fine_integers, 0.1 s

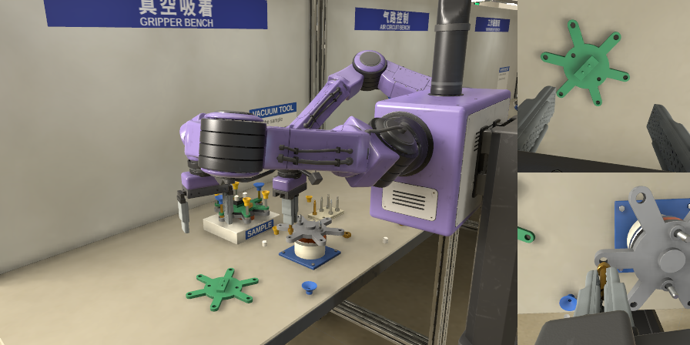R 390 97 141, 0 0 -100, 10 -100 0, 8. L 449 337 197, 0 0 -100, 40 92 0, 94. Base. Camera -254 926 585, 64 -71 -29, -75 -67 -3
39017,9654,14116,31369,1502,-51,764,44903,33652,19700,-6399,-30753,-10,9400,0,0,0

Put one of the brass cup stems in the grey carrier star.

39049,9651,13890,31375,1498,-29,11,44897,33664,19701,-6397,-30755,-6,9400,7,0,4
